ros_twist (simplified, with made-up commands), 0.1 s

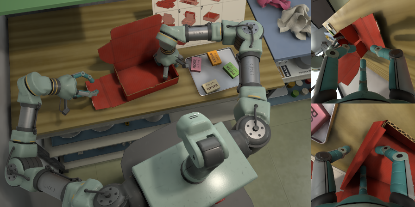R 496 -214 23, -1 -5 -100, 11 99 -5, 67, tips 0 -43 146, 35 21 146, -35 21 146. L 517 123 91, -5 -75 -66, 5 66 -75, 41, tips 0 28 146, 24 -14 146, -25 -14 146. Base. Camera -37 176 1116, 34 -22 -91, -47 -88 4

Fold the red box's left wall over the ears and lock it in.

right_twist: {linear: {x: 0.005, y: 0.023, z: -0.004}, angular: {x: -0.01, y: 0.00, z: 0.04}}
right_gripper: {position: 0.069}
right_thumb: {thumb_x: 0.000, thumb_y: 0.000, thumb_z: 0.000}
right_index: {index_x: 0.000, index_y: 0.000, index_z: 0.000}
right_middle: {middle_x: 0.000, middle_y: 0.000, middle_z: 0.000}
left_twist: {linear: {x: -0.002, y: 0.011, z: -0.125}, angular: {x: -0.23, y: -0.01, z: -0.02}}
left_gripper: {position: 0.042}
left_thumb: {thumb_x: 0.000, thumb_y: 0.000, thumb_z: 0.000}
left_index: {index_x: 0.000, index_y: 0.000, index_z: 0.000}
left_middle: {middle_x: 0.000, middle_y: 0.000, middle_z: 0.000}
cmd_vel: {linear: {x: 0.000, y: 0.000}, angular: {z: 0.00}}
